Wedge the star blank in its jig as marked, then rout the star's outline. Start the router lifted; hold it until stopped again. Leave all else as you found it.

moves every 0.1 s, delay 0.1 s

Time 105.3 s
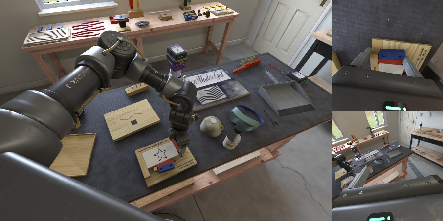C550 R629542231513529595599493488110e598571127 L514662336500600500533500406087e465559350 E520550

hold
L500500501500500500510
L500500501500500500508
hold
hold
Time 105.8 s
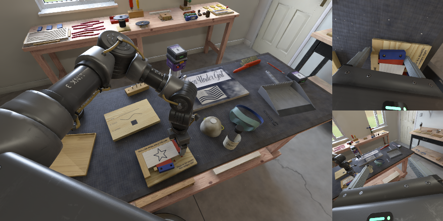C550 R629542231513529595599493488110e598571127 L514662336500600500533500406095e465559350 E520550

L500499500
L500493500
L500485500
L500474500
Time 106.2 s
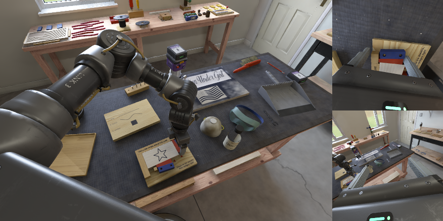C550 R629542231513529595599493488110e598571127 L514659336500600500533500406095e464557350 E520550

L500467500
L500468500
L499477499
L500489499
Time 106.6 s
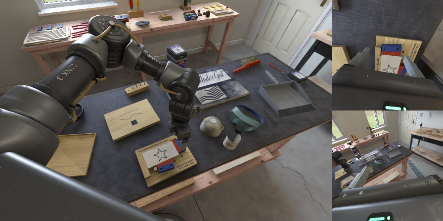C550 R629542231513529595599493488110e598571127 L514648336500600500533500406095e463549351 E520550

L500496500
hold
hold
hold
R502500506500498500460e514503507 L500497502500500499505
